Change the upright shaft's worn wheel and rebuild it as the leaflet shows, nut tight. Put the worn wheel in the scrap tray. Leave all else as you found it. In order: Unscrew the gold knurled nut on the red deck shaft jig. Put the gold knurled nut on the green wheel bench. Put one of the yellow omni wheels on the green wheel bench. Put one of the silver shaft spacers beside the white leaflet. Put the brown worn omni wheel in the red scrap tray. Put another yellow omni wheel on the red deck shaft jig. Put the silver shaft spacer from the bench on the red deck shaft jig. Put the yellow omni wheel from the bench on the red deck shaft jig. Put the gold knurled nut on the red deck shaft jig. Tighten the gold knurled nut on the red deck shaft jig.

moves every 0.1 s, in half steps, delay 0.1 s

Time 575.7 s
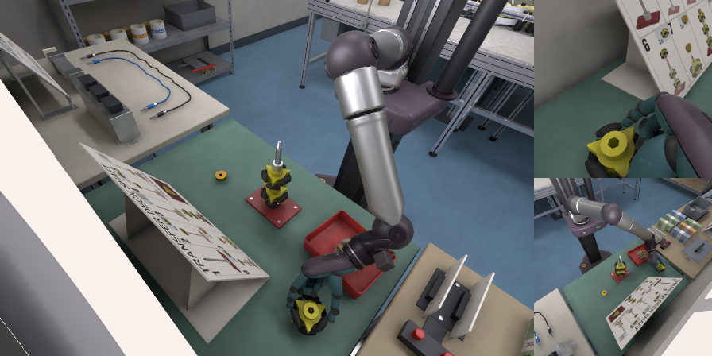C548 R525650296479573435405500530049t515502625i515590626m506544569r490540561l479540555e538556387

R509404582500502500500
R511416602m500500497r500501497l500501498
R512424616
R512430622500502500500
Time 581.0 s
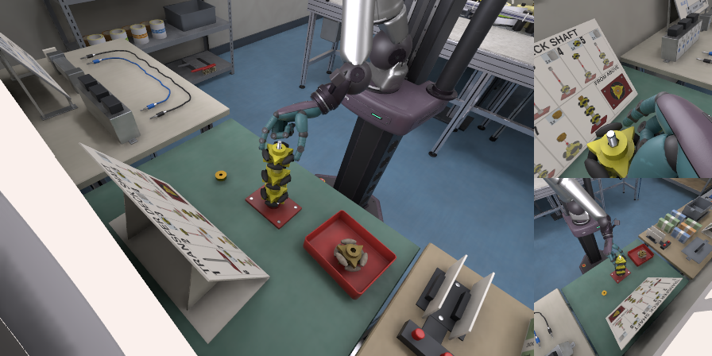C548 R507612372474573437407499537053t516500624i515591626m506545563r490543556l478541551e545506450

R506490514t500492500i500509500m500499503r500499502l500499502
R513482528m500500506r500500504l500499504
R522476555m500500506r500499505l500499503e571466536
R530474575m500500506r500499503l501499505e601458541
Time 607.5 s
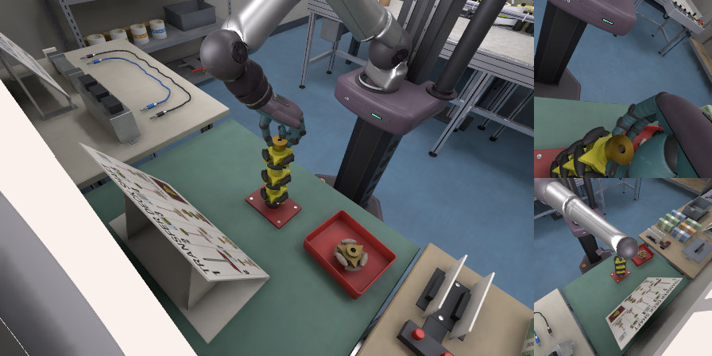C548 R507603371500600500599500514026t515525624i525565625m506567625r490540562l479539556e521529436

R500498500500638500500r500500497l500501498
R500498500500642500500
R500498500498642500500r500501497l500501498
R500498500498642500500
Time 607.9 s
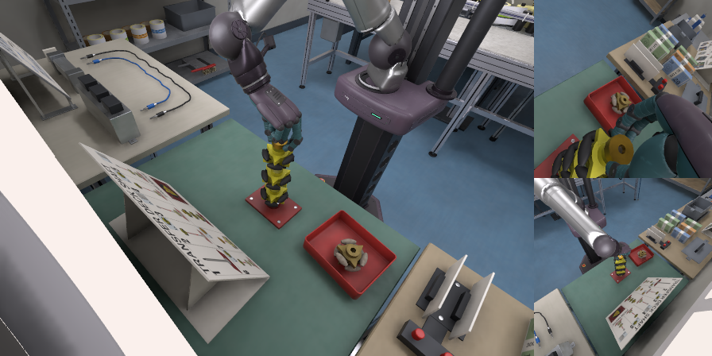C548 R507603371500600501576501435025t515525624i525565625m506566625r490540559l479541553e531516451

R498498502498642502500
R498498502498644502500t504534487m499483493r500501499l500501498
R498498502498640502500
R498498504498624502500
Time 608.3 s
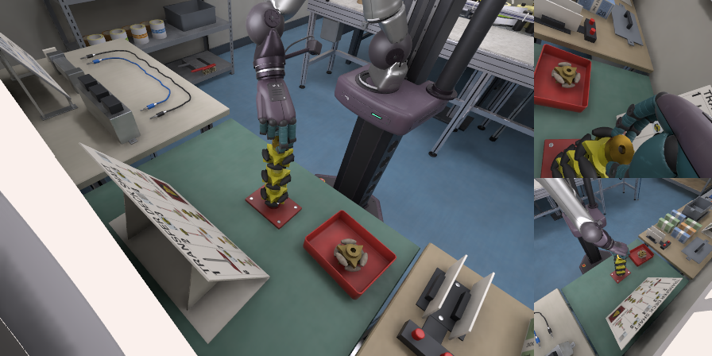C548 R507603370500600501505501400025t515525624i525564625m506566625r490542557l478542551e550504454

R498498504500606502500r499501499
R498500504500590502500
R498500504500580502500
R498498504498572502500
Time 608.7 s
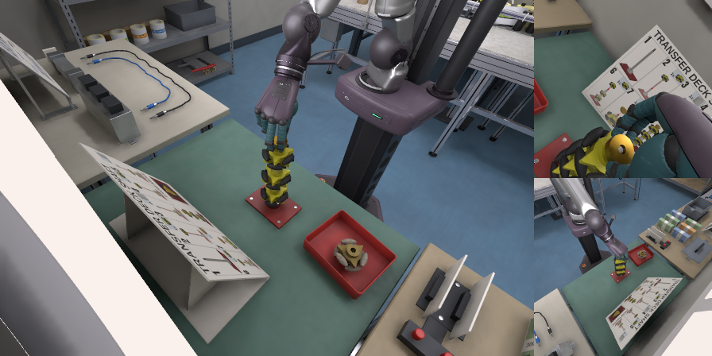C548 R507603370500600501451501413025t515525624i525565625m506566625r490542556l478542551e565498447

R498498504500564500500
R498498504500560500500e551496460
R500498504500560500500
R500500506500564502500
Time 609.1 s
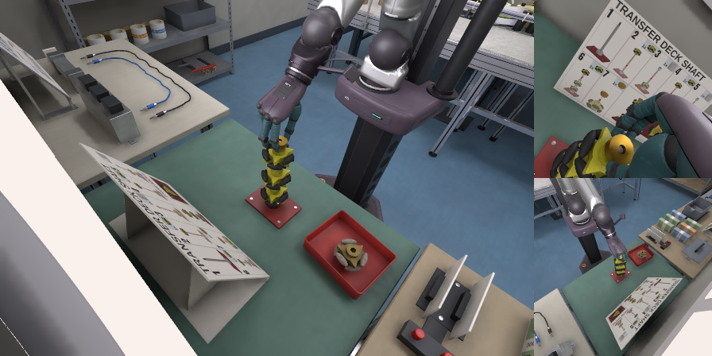C548 R507603370501600500424501435025t515525624i525565625m506566625r490542556l478542551e575497440

R500498506500570502500
R498498506500574502500
R498498506500578502500e528510451
R498498506500596502500
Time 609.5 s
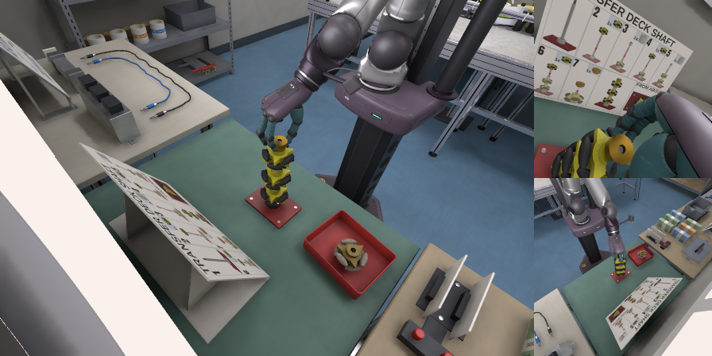C548 R507603370500600500405500469025t515525624i525565625m506567626r490542556l478542551e581498432

R498498506500616500500
R500498506500634500500
R500498506502642500500
R502498506502644500500
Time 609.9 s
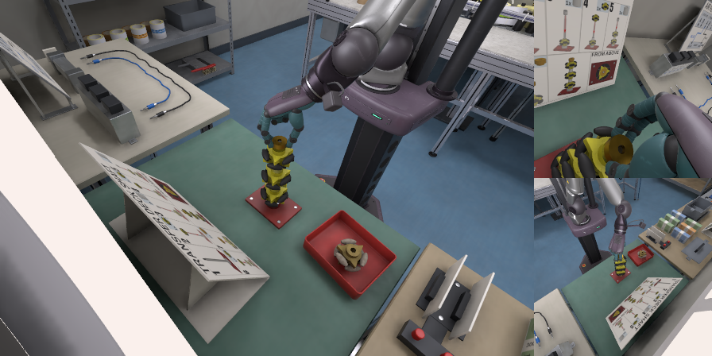C548 R506603370500600499404500527025t515525624i525565625m506566625r490542556l478542551e583501423

R502498506502644500500t505534487i496482494r500501500
R502498506500644500500
R502498504500644500500
R502500504500644498500
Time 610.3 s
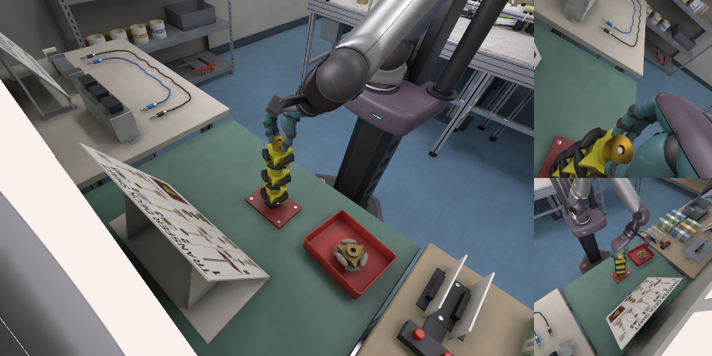C548 R506603371499600500454500589025t516525624i524565626m505566625r490543556l478542551e581511404

R504500502500638498500e432574432
R502498502498602496500
R502498502498558496500
hold
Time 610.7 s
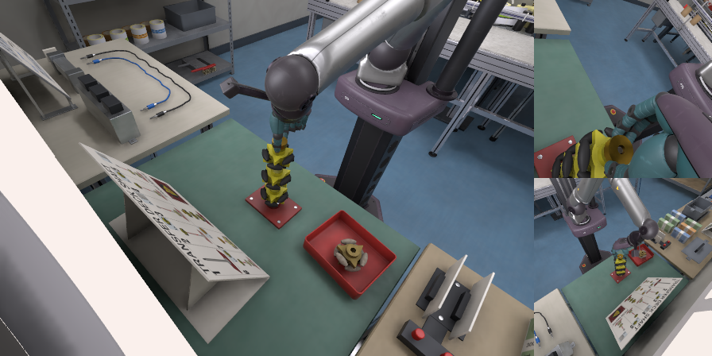C548 R506603371499600501522499598025t516525624i524565626m505566625r490543556l478542551e572522393

Rt502528491i497485495m501487495r500500499
Rt501526491i497486495m501488495
Rt502530490i497484494m500486494
Rt501517496i499491497m499492497
Rt500502500i500499500m499499500
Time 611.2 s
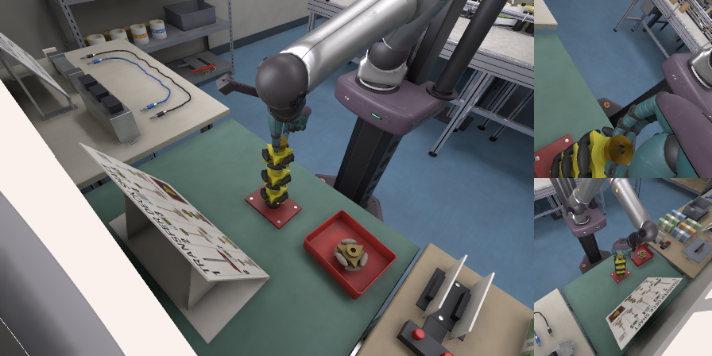C548 R507603371500600500527500596028t516523625i524566626m506566626r490543555l478542551e570523392

R502498502500498500500t500498500i500502500m500502500
R502500502500496500500t500497500i500504500m500504500
R502500502500476500500t500493499i500509499m500509499r500499502l500499501
R500500504500434500500t499492499i500511499m500509499r500498506l501497503
R500498504500394500500t499496500i500507500r500499504l500499504
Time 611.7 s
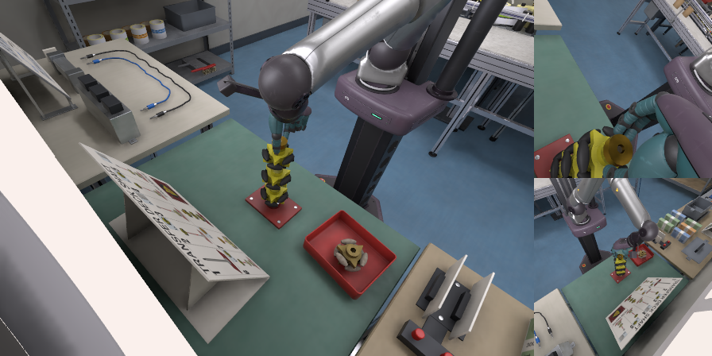C548 R507603371500600500521500598039t516518624i524572625m506573625r490542557l478541551e570523392

R500496504500368500500t499500500i500502500m500502500r500497504l500499503
R500496502500358500500r500499505l501500505
R500498502500356500500
R500498502500356500500t500501500r500501503l501500504
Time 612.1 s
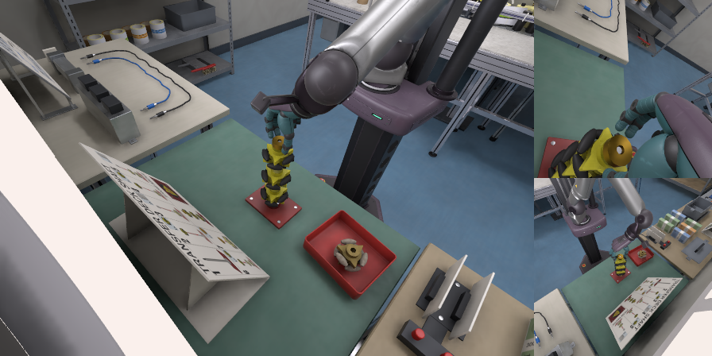C548 R506603371501600500443500582045t515517624i524577625m506577625r490540564l479539558e582511404

R502498502500356502500r500500502l500500502
R502498502500354502500r500500501
R504500500498354502500
R502500502498366500500
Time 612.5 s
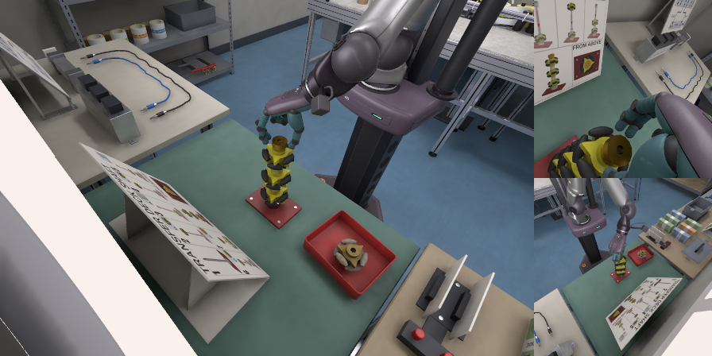C548 R506603371501600501403500526045t515517624i524577625m506577625r490540566l479539559e584503417

R502498502498388500500
R502498502498408502500
R500498502498422502500
R500498504498430502500
